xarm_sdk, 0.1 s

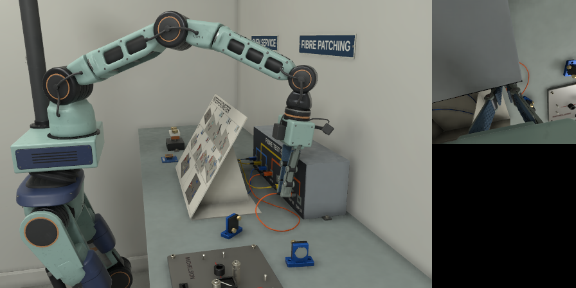R 580 -309 80, -14 0 -99, 1 -100 0, 12. Base. Camera 226 -1198 460, 19 95 -27, 98 -20 -1
arm.set_servo_cartesian([579.7, -309.0, 80.0, -179.9, 7.8, 0.7])
arm.set_gripper_position(73)
base.move(0.0, 0.0, 0.0)

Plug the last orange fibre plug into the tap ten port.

arm.set_servo_cartesian([581.9, -308.7, 70.1, -179.7, 3.5, 0.2])
arm.set_gripper_position(1)
base.move(0.1, 0.0, 0.0)
